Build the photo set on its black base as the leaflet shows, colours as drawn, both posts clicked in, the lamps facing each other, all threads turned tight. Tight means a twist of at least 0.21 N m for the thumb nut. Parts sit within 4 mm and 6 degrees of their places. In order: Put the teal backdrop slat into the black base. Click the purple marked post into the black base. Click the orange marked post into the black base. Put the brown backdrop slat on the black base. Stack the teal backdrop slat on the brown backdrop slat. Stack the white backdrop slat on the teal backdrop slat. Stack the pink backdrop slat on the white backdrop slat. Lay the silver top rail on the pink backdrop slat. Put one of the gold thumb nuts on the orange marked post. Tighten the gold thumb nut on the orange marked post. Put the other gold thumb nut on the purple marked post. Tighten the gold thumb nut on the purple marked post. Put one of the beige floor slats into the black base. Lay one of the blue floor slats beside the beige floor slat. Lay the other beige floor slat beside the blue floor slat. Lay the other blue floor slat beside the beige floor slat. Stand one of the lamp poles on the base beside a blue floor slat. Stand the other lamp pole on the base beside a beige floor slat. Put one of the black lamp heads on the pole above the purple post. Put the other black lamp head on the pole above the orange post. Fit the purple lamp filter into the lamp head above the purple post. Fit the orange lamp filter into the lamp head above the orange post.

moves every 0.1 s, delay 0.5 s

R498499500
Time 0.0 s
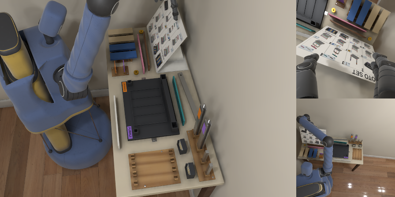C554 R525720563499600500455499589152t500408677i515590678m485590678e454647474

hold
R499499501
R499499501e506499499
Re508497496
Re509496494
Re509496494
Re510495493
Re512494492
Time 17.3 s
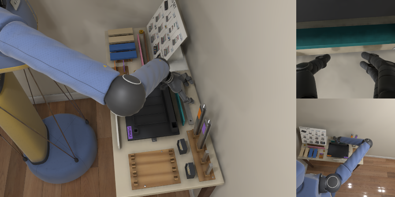C554 R554784468566575510496490599090t500443677i515555678m485555678e479652368

R488478494507533526500t500511500i500488500m500488500
R484484492505535525500t500503500i500497500m500497500
R481494490502536525500t500513497i500490498m500490498e510502521
R481503489499535524500t500501500i500499500m500499500e511505525
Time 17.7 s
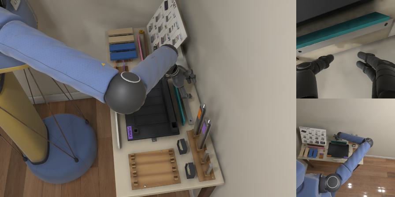C554 R554775467551586508522478595065t500455676i515543678m485543678e480648368

R485512491497533522500t500511497i500491498m500491498e514499532
R489519493495530519500t500498502i500501501m500501501e516494538
R493518496495524514500t500507499i500495499m500495499e514494535
R496514498496516508500t500496502i500503501m500503501e508495525
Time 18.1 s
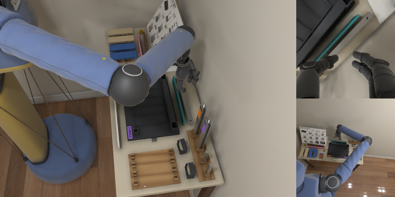C554 R548766464519598504571484569039t500468676i515530678m485530678e482646373

R497506498498508503500e506499514
R497501499
hold
hold
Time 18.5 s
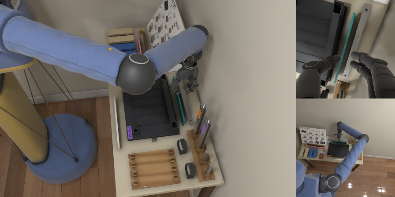C554 R541772460488599499596512527026t500476675i515524677m485524677e487645384

hold
hold
R499499501
R499499501
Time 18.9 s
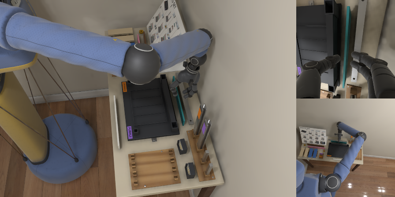C554 R540776459481598498597519511031t500472676i515526678m485526678e490643390

hold
hold
R497504501t500505500i500496500m500496500
R495509501500500499500
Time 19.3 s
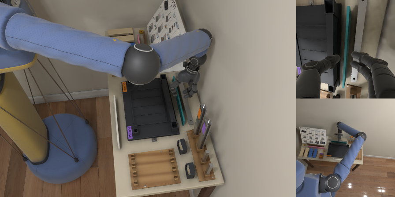C554 R540776459481598498597519511032t500472676i515527678m485527678e490643390

R495513501
R496513501t500505500i500496500m500496500
R496512501t500505500i500496500m500496500
R496508500i500496500m500496500
R497503500t500505500i500496500m500496500
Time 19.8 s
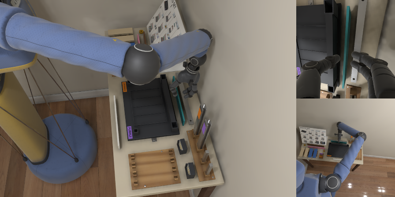C554 R540777459481598498597519511031t500473676i515526678m485526678e490644390

Rt500504500i500496500m500496500
R499498501t500504500i500496500m500496500
Rt500505500i500496500m500496500
Ri500496500m500496500
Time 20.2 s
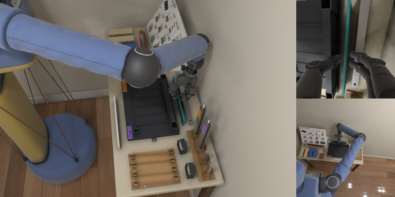C554 R539783459481598498598519511019t500479676i515521678m485521678e489647391

Rt500502500i500496500m500496500
Rt500505498i500496499m500496499
Rt500517492i500488495m500488495
R499496501t500527484i500480490m500480490
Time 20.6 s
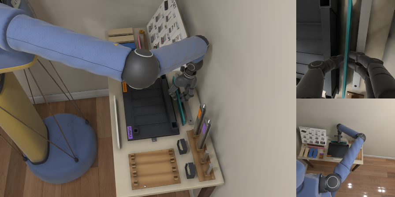C554 R538784459481598498598519511011t500484676i515517678m485517678e489648390

R499491501t500528484i500477489m500477489
R498482500500500499500i500476489m500476489
R496473500500499498500e497485491
R490463498500499496500e493478481
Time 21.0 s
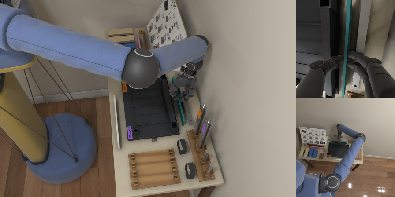C554 R539784459482598498598519511006t500486677i515514678m485514678e489648390

R482458497501500494500e490476471
R468465493501500493500
R455474491501500492500
R446490491501500491500e478498457
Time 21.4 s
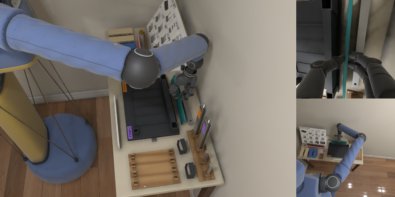C554 R539782459482598498598518511001t500490675i515514678m485514678e489646389

R442504492501499492500e480504464
R447518494501499494500
R458527495501500496500
R473528496
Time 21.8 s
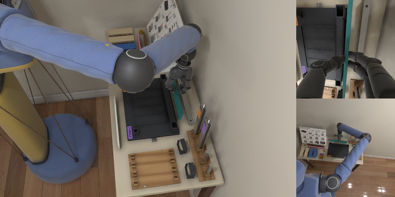C554 R531766457491600499599509512001t500490675i515514678m485514678e484636375

R485522497
R493511499e498505497
hold
hold
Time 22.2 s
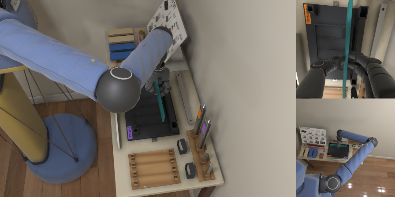C554 R509767454504600501599496513001t500490675i515514678m485514678e475637360

hold
hold
hold
R500500501
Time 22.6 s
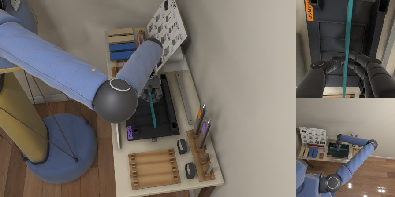C554 R501777452505600501599494513001t500490675i515514678m485514678e474643358

R500502502
R499503502500500499500
R499503501
R499503501t500525486i500476488m500476488
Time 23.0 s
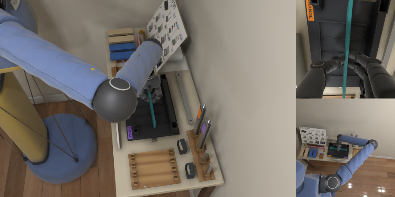C554 R501776452505600501599494513001t500490675i515514678m485514678e473643358

R499503501
R499502501
R499501500
R498500500
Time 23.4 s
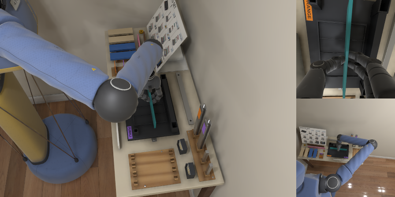C554 R501778452506600501599494513001t500490675i515514678m485514678e474644358

hold
R499498501
hold
hold
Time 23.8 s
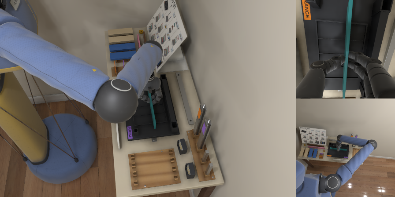C554 R501780452506600501599494513001t500490675i515514678m485513678e474645358

hold
hold
hold
R498498500t500516493i500485494m500485494
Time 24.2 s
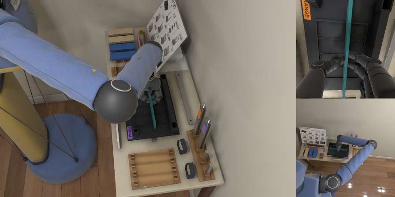C554 R501780452506600501599494513001t500490675i515514678m485513678e474645358

Rt500503499i500497499m500497499
Rt500499500i500501500m500501500
Rt500498500i500502500m500502500
Rt500497499i500503499m500503499
R499496501t500493500i500506500m500506500
R498487501t500482500i500515500m500515500
R497476500t500480501i500516500m500516500
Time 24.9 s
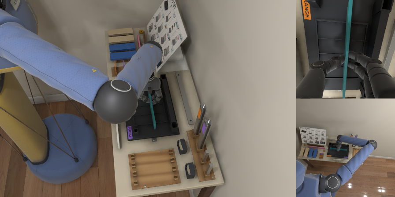C554 R501780452506600501599494513002t500489676i515514678m485514678e474645358

R497466500i500512500m500512500
R498458499e495478491
R499448496e493472490
R503441492e489469485
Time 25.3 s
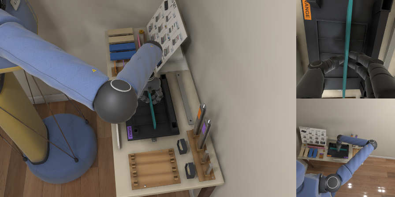C554 R501779452506600501599494513013t500483675i515519678m485519678e474645358

R506439486m500501500e485471482
R510442479e482474480
R515446471499500502500e480478479
R518451466e478481477
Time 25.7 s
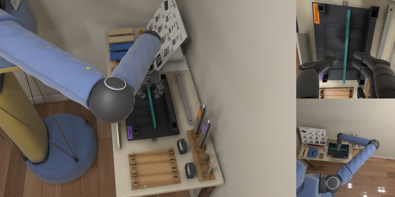C554 R500766452507600502599493513044t500466676i515533678m485533678e472638355

R522458460499500502500e477487476
R524464455499500503500e479490480
R528468453e481490483
R531471455499500502500
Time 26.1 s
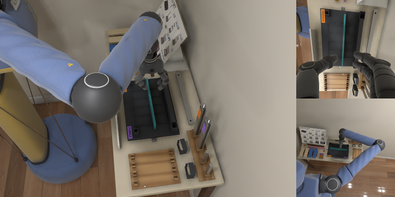C554 R504738444507600502599493513046t500465676i515533678m485534678e465625347

R536473457499500502500e494488497
R540476460498501502500e500481504
R544481464e505471512
R547487467499500500500e510476516
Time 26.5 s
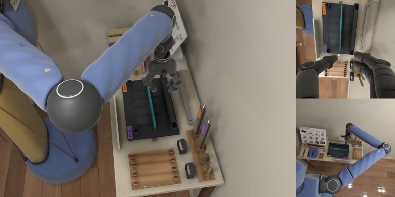C554 R514721425503600502599497513046t500465676i515533678m485534678e455618337

R548498470e516489519
R548514473
R540530479
R530542486
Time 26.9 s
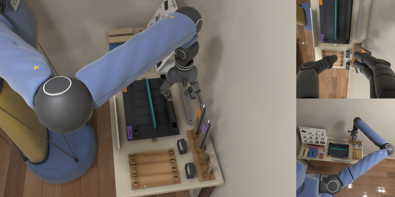C554 R530711407500600502599500512046t500465676i515533678m485534678e451612334

R518547492e517522513
R509546496e513520510
R503537499
R499527500
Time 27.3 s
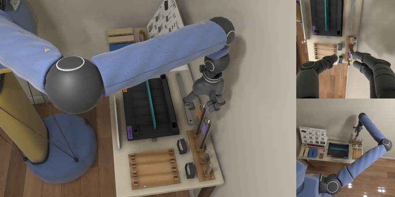C554 R549712395499600502599501513046t500465676i515533678m485534678e457606342

R498515501
hold
hold
hold
